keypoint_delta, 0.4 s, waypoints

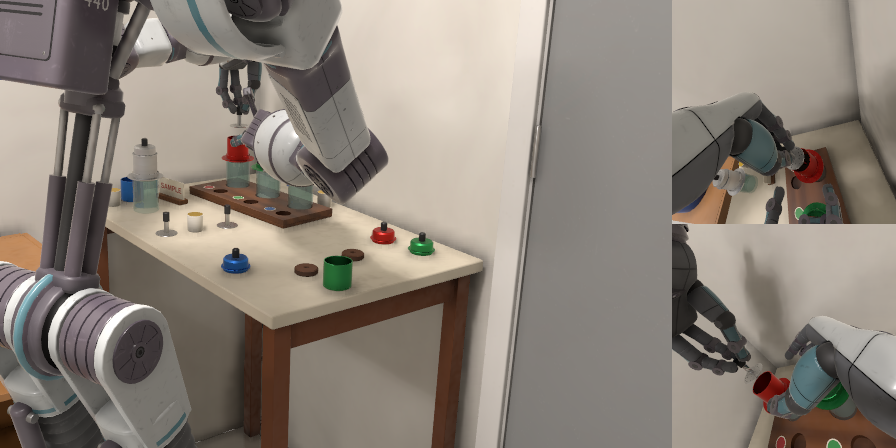R -177 433 2017, -58 37 72, 78 0 63, 51, tips 21 9 154, 22 107 155, 8 55 93. L -216 361 2066, 0 100 -1, 84 0 -54, 2, tips 21 -46 153, 34 -65 155, 9 -71 154. Base. Camera 581, 1 30 95, 100 -4 0

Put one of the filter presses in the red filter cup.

R499510504505501504498501498t500500500i500500500m500500500 L499508504497500505504500499t501493498i499503499m500503499 B500500500
